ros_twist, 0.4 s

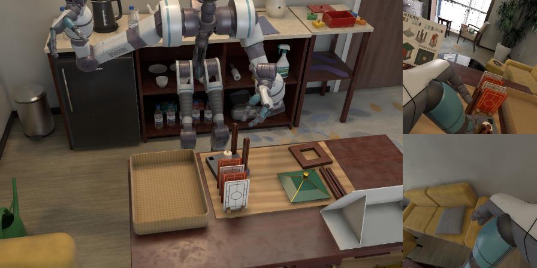R 394 -654 1257, 75 33 -58, 18 -94 -29, 119, tips 21 -14 152, 30 130 154, 6 130 155. L 721 75 1012, 30 -69 -66, -92 -40 0, 14, tips 22 -34 153, 23 -82 154, 9 -55 85. Base. Camera 2075 -376 2015, -78 14 -61, 17 99 1

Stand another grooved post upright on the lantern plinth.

right_twist: {linear: {x: 0.000, y: 0.000, z: 0.000}, angular: {x: 0.00, y: 0.00, z: 0.00}}
right_gripper: {position: 0.119}
right_thumb: {thumb_x: 0.000, thumb_y: 0.000, thumb_z: 0.000}
right_index: {index_x: 0.000, index_y: 0.000, index_z: 0.000}
right_middle: {middle_x: 0.000, middle_y: 0.000, middle_z: 0.000}
left_twist: {linear: {x: 0.064, y: 0.229, z: -0.048}, angular: {x: -0.04, y: -0.02, z: 0.65}}
left_gripper: {position: 0.014}
left_thumb: {thumb_x: 0.000, thumb_y: 0.000, thumb_z: 0.000}
left_index: {index_x: 0.000, index_y: 0.000, index_z: 0.000}
left_middle: {middle_x: 0.000, middle_y: 0.006, middle_z: 0.013}
cmd_vel: {linear: {x: 0.000, y: 0.000}, angular: {z: 0.000}}
